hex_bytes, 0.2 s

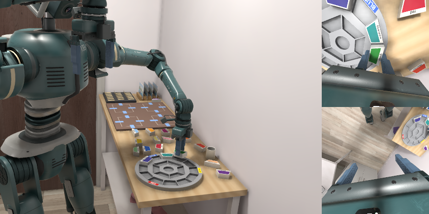R -167 180 847, 0 100 0, 55 0 84, 110. L 127 625 1279, 0 100 -1, 46 1 89, 33. Base. Camera 683, 2 32 95, 100 -7 0

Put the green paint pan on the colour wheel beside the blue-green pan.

8008008008008008000007EE80385780080081EBDB800800800
